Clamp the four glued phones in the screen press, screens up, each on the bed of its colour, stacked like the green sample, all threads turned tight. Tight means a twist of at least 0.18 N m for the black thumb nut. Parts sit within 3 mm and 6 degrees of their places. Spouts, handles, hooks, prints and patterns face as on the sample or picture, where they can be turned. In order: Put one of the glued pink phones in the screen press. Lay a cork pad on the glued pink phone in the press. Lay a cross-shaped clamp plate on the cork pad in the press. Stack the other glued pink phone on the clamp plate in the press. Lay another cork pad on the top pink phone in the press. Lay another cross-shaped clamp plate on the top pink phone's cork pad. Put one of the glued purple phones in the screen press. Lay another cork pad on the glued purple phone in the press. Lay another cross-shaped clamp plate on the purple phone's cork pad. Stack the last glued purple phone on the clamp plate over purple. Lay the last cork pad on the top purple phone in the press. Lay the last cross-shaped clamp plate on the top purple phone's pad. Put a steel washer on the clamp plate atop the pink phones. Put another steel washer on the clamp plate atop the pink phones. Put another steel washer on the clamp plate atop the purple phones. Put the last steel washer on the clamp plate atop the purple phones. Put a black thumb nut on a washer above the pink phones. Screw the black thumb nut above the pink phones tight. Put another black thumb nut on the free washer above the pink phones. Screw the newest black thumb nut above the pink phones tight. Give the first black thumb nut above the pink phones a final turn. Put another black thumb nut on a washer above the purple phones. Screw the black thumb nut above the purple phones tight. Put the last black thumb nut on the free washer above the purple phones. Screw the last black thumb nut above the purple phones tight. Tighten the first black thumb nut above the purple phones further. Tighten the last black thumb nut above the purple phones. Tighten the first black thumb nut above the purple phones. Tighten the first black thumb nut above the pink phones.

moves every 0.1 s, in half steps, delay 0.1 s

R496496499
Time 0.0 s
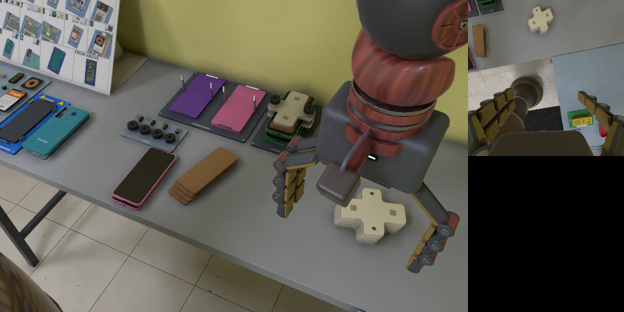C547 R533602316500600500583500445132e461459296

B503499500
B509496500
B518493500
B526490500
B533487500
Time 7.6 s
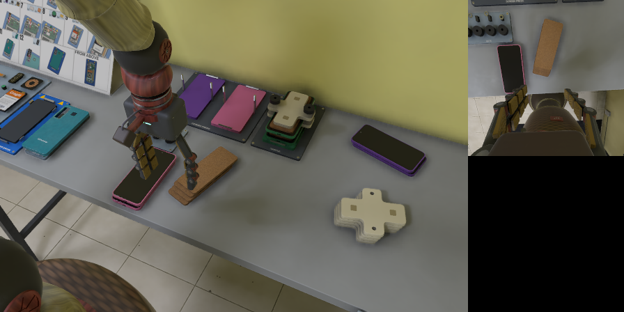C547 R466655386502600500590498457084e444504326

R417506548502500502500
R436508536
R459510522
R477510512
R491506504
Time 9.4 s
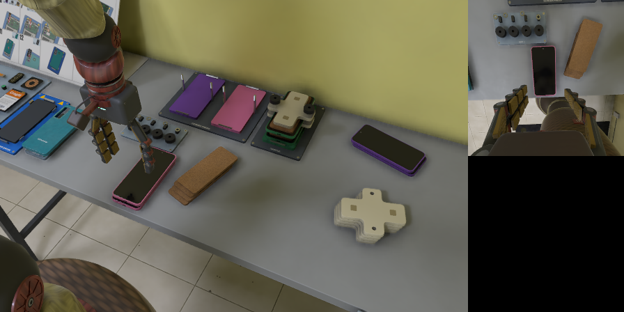C547 R446659398500600500590500457084e438507335

R501538504
R501544504
R501540504
R500530498
R500516498
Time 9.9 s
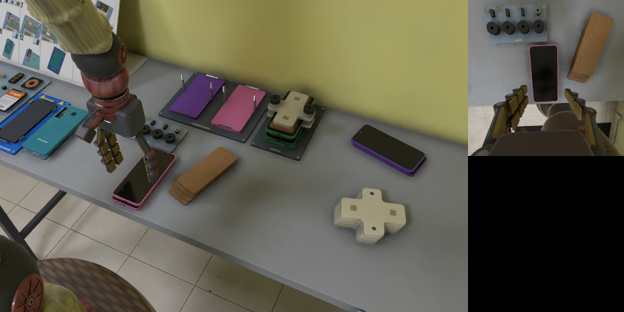C547 R446668400500600500590499457084e439512344

hold
R500500498
hold
hold
hold
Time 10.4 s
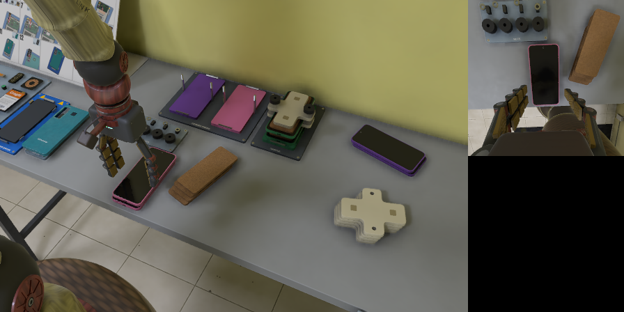C547 R446671400500600500590500457084e440513346

R500504498
R500512498
R500522500
R500526500
R500524498
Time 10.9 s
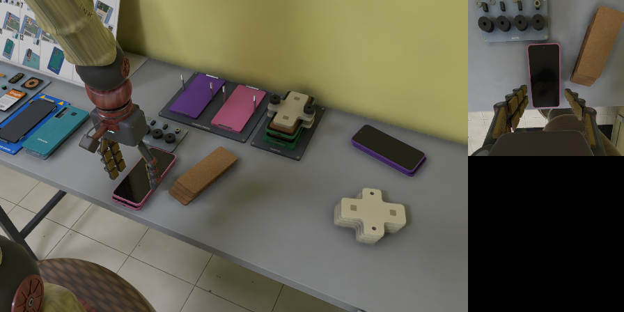C547 R446675400500600500590500457084e440515348

R501516496
hold
R501500496
hold
R500498498500500502483
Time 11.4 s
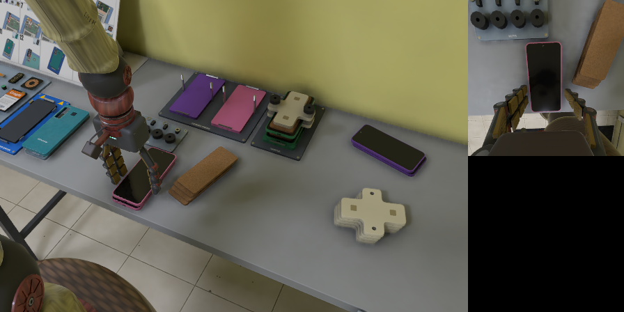C547 R446678400500600500590500457084e440517351

hold
hold
hold
hold
hold
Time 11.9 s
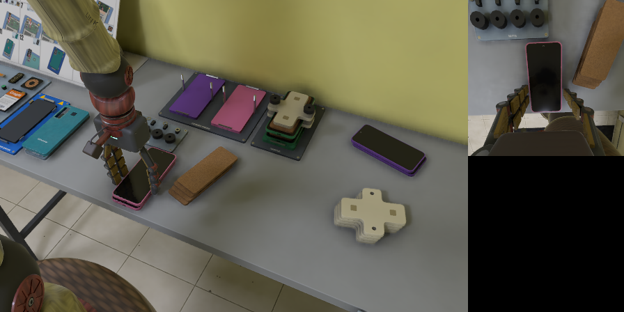C547 R446678400500600500590500457075e440517351

hold
hold
hold
hold
hold
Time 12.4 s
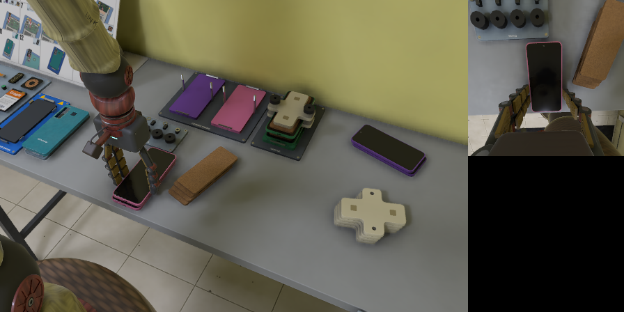C547 R446678400500600500590500457073e440517351

hold
R500492498
R500484498
R502466498
R504450501
R516428513
R531420531
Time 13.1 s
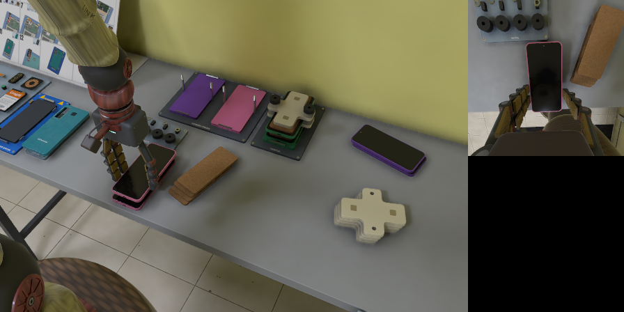C547 R447673400500600500590500457073e440514347

R554430558
R574452578
R588474591
R591488594
R592496592
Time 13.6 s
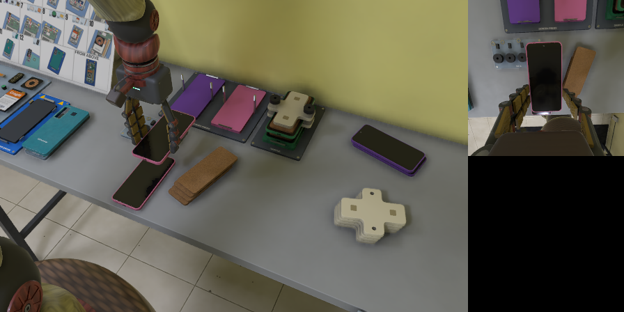C547 R460659416499600499590501457073e445513348

R590496592
R590494592
R590494592
R588496589
R583498584
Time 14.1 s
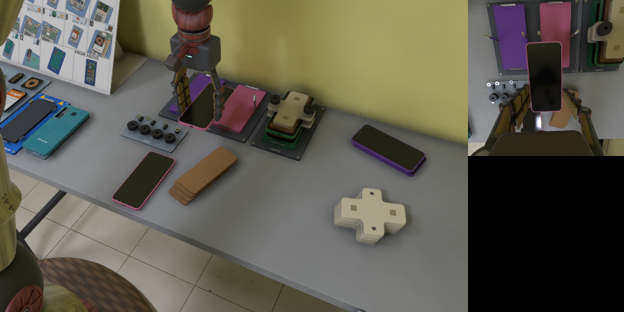C547 R483659440499600499590500457073e457523364

R569500571
R552502553
R531506531
R516508513
R504504503
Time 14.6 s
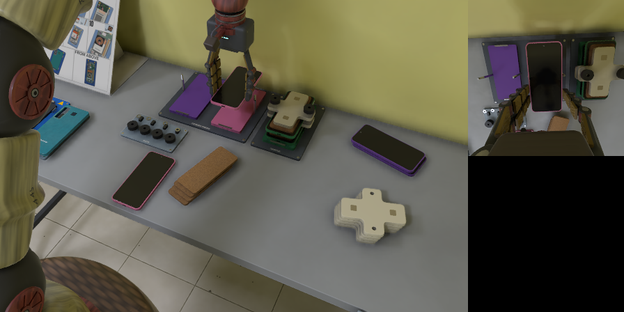C547 R499661456499600499590500457073e465534375

hold
R500496498502500498500
hold
hold
hold
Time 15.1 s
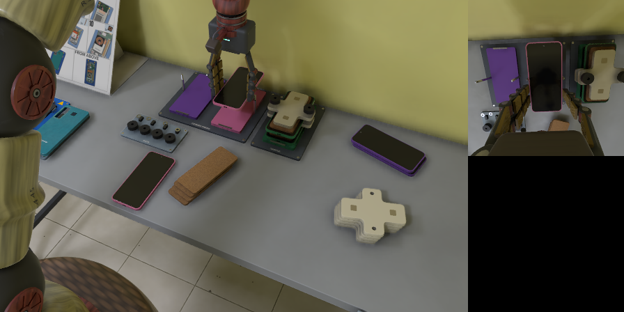C547 R499662457500600500590500457073e465535375

R498500498
R498506498
R500518498
R501528496
R501540496
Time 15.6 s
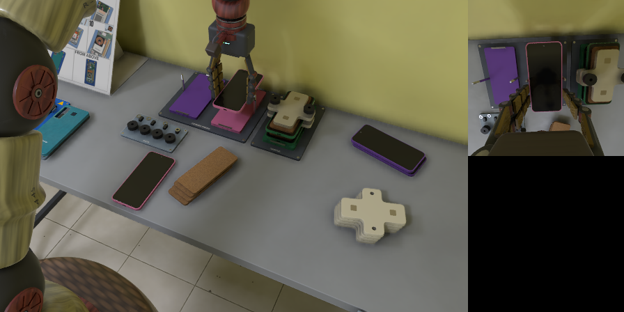C547 R499665457500600500590500457073e466536376

R501544496
R500538498
R500526498
R500514498
R499510496500500500510
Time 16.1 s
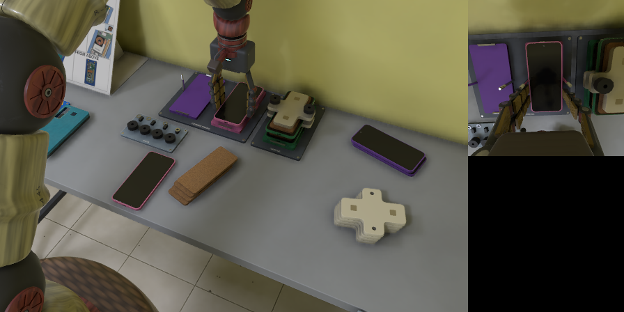C547 R499675457500600500590500457073e467542380

R501504496500500500509
hold
hold
hold
R498496498
